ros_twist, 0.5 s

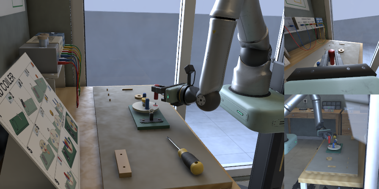R 441 29 119, 50 -86 -10, -87 -50 0, 19. Base. Camera 705 972 429, -20 -92 -32, -98 20 3

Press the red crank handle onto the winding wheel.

twist: {linear: {x: -0.001, y: 0.003, z: -0.035}, angular: {x: -0.10, y: -0.01, z: 0.00}}
gripper: {position: 0.001}
cmd_vel: {linear: {x: 0.000, y: 0.000}, angular: {z: 0.000}}
